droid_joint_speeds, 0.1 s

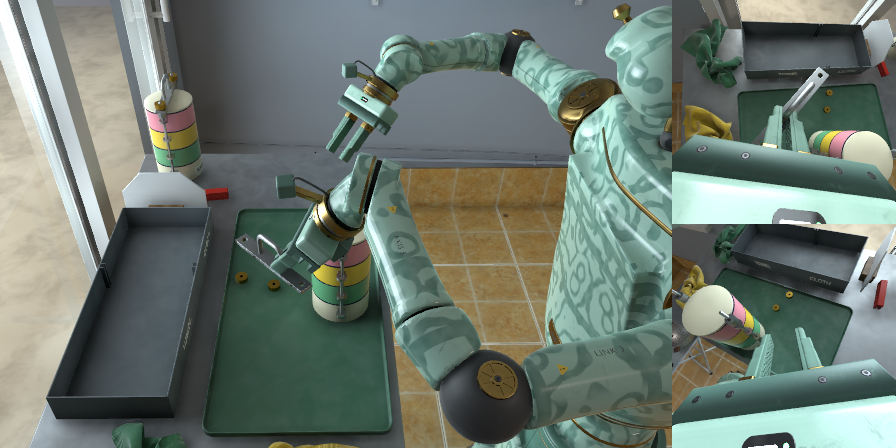R joints 60 82 -43 117 -105 64 -22, 515 -335 242, 57 41 -71, 59 -81 0, 32. L joints 98 19 -75 94 88 -100 -94, 608 16 277, 60 -18 -78, -30 -95 -1, 7. Torso joints 290. Base. Camera 545 688 906, -2 -77 -64, -100 2 0

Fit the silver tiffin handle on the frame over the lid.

[0.00, 0.00, 0.00, 0.00, 0.01, 0.00, 0.00, 0.71, -0.01, -0.10, 0.15, 0.14, 0.15, 0.18, -0.53, 1.00, 0.000, 0.000, 0.000, 0.00]
